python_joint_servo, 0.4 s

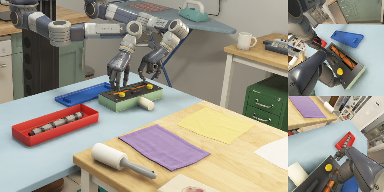R joints -1 90 -84 48 52 -112 114, 614 -90 97, 0 1 -100, 28 -96 -1, 51, tips 15 14 124, 24 80 126, 6 80 125, -10 40 66, -21 39 59. L joints 8 87 -63 24 101 -99 -90, 613 84 101, 1 1 -100, 32 95 1, 50, tips 15 -14 124, 24 -80 126, 6 -79 125, -10 -40 66, -21 -39 60. Torso joints 526. Base. Camera 1862 -1254 768, -64 67 -38, 70 71 7
right.servo_j([-0.019, 1.564, -1.465, 0.834, 0.914, -1.954, 1.997])
right.gripper.move(0.051)
right.move_thumb(0.015, 0.014, 0.124)
right.move_index(0.024, 0.080, 0.126)
right.move_middle(0.006, 0.080, 0.125)
right.move_ring(-0.010, 0.040, 0.066)
right.move_little(-0.021, 0.039, 0.059)
left.servo_j([0.144, 1.520, -1.107, 0.420, 1.767, -1.730, -1.568])
left.gripper.move(0.050)
left.move_thumb(0.015, -0.014, 0.124)
left.move_index(0.024, -0.080, 0.126)
left.move_middle(0.006, -0.079, 0.125)
left.move_ring(-0.010, -0.040, 0.066)
left.move_little(-0.021, -0.039, 0.060)
torso.move(0.526)
base.move(0.000, 0.000, 0.000)

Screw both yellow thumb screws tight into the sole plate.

right.servo_j([0.203, 1.687, -1.530, 1.215, 1.056, -1.895, 1.892])
right.gripper.move(0.050)
right.move_index(0.024, 0.079, 0.126)
right.move_middle(0.006, 0.079, 0.125)
right.move_ring(-0.010, 0.040, 0.065)
left.servo_j([0.456, 1.469, -1.068, 0.983, 1.760, -1.608, -1.031])
left.move_middle(0.006, -0.080, 0.125)
torso.move(0.525)
